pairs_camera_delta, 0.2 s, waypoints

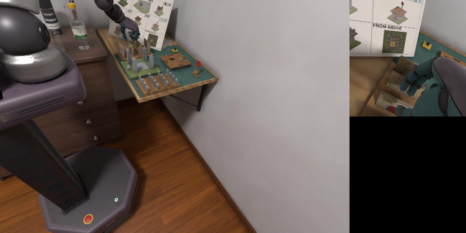R -247 -429 920, -21 50 84, 86 -31 40, 22, tips 15 28 125, 24 65 125, 6 65 125, -10 40 66, -21 39 59. Base. Camera 1293, 9 -68 -73

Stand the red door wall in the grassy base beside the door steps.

position x=+0 y=+0 z=+2 rotation rx=+0.5 ry=+0.7 rz=+1.0 thumb thumb_x=+0 thumb_y=+0 thumb_z=+0 index index_x=+0 index_y=+0 index_z=+0 middle middle_x=+0 middle_y=+0 middle_z=+0 ring ring_x=+0 ring_y=+0 ring_z=+0 little little_x=+0 little_y=+0 little_z=+0 | base forward=+0 left=+0 turn_left=+0.0
